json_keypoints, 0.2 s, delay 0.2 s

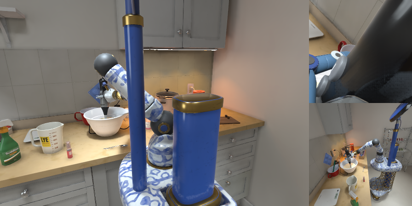R 625 199 258, 82 55 -14, 55 -83 0, 31, tips 0 -20 141, 26 15 139, -18 11 137. Base. Camera -542 294 497, 89 -38 -25, -39 -92 -1
{"arm": {"points": [526.4, 133.5, 275.6, 611.1, 220.5, 258.2, 639.3, 178.1, 258.3], "thumb": [0.0, -19.6, 140.9], "index": [25.7, 15.2, 139.4], "middle": [-17.9, 10.7, 136.6]}, "base": [0.0, 0.0, 0.000]}

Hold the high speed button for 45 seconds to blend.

{"arm": {"points": [526.3, 133.6, 273.6, 601.5, 235.0, 256.7, 648.9, 163.8, 257.3], "thumb": [0.0, -39.5, 140.1], "index": [35.6, 24.3, 141.9], "middle": [-34.5, 22.6, 140.1]}, "base": [0.0, 0.1, 0.000]}
